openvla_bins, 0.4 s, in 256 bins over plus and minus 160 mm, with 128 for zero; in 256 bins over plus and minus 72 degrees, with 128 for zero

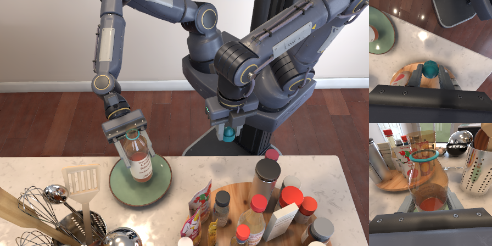R -117 91 843, 45 85 -26, -88 38 -27, 58. L 109 24 805, 4 63 78, 96 -24 15, 33. Camera 850, -3 -63 -78

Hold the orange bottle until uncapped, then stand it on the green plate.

121 130 130 128 129 129 125 130 177 188 128 134 135 0
